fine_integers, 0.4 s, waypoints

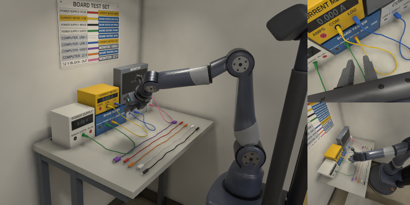R 591 101 150, 64 -20 -74, -29 -96 0, 22. Base. Camera -85 1008 569, 49 -81 -32, -85 -53 6
59100,10138,14979,28061,-4221,10817,2192,0,0,0

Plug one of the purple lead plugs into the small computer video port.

55696,2592,17233,26200,-8284,9992,2645,6,-1,1
